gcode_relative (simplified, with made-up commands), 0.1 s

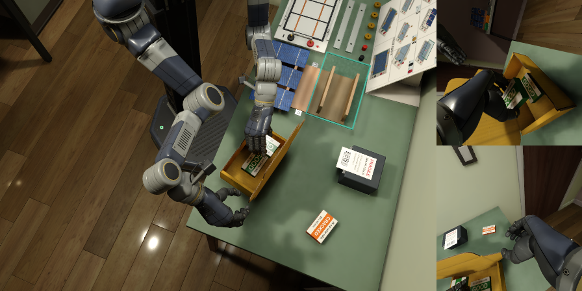R 615 -198 1056, 1 71 -70, 98 -15 -14, 28, tips 15 25 124, 21 68 126, 4 68 125, -12 69 122, -28 71 109. L 470 -4 911, 48 15 -86, -31 95 -1, 51, tips 15 -12 125, 21 -78 125, 4 -79 125, -13 -72 122, -28 -90 109. Base. Camera 763 -357 1967, -32 20 -93, 54 84 -1

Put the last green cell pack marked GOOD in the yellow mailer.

T1 G91 G1 X0.0 Y-0.3 Z0.0 A0.0 B0.0 C0.0 S28.1
T2 G91 G1 X5.1 Y-8.8 Z-2.0 A0.1 B0.1 C0.9 S36.9
